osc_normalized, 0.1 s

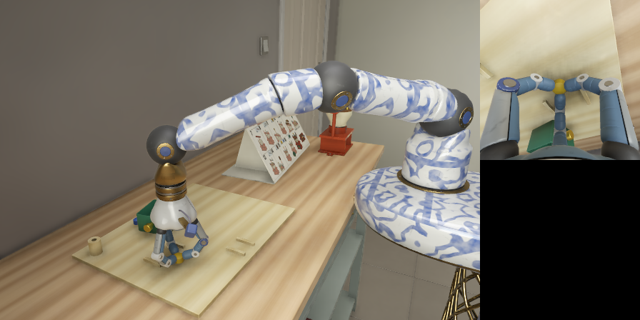R 502 456 21, 0 0 -100, 86 50 0, 17, tips 0 -18 132, 14 8 132, -13 8 131. Base. Camera 74 929 475, 47 -81 -35, -87 -49 -2

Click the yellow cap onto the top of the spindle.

[-0.002, -0.001, 0.066, 0.000, 0.000, 0.000, 0.97, 0.000, 0.000, 0.000, 0.000, 0.000, 0.000, 0.000, 0.000, 0.000, 0.000, 0.000, 0.000]
